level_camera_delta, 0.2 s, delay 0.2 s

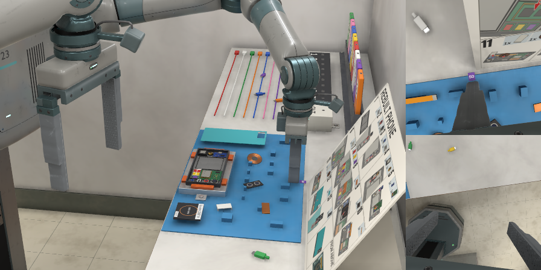R -174 454 847, 0 100 0, -43 0 -90, 128. L 207 756 1317, 0 100 0, -17 0 -99, 0. Base. Camera 768, 0 44 90, 100 1 0

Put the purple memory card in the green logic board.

R500500500 L504485500500500505500 B500500500
